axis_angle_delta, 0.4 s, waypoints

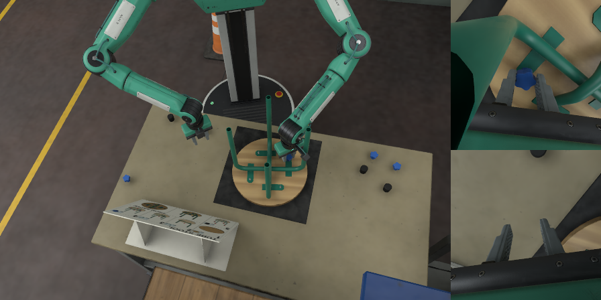R 516 -204 118, 0 0 -100, -34 94 0, 42. L 610 143 51, -2 -1 -100, 33 -94 1, 29. Base. Camera 1319 -6 1431, -49 -7 -87, 7 99 -12

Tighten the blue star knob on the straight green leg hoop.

right position: 0.0 0.0 0.0
left position: -0.2 0.0 -0.3; rotation: 0.01 -0.02 -1.00 52.5; gripper: 1.9
base: 0.0 0.0 0.0
